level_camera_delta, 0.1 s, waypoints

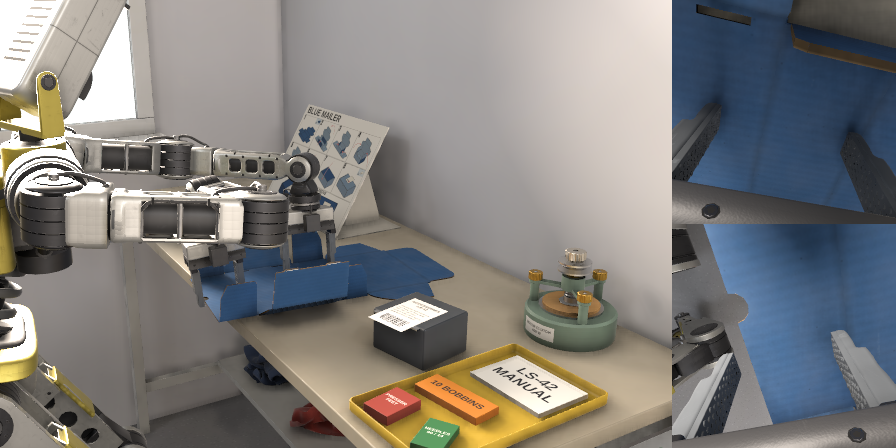R -228 590 1384, 8 100 3, 91 -9 40, 70. L -61 589 1552, 5 99 -13, 92 0 39, 92. Base. Camera 612, 0 31 95, 100 0 0

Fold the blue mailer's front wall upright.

R500507500501500500500 L500525500500500500501 B500500500
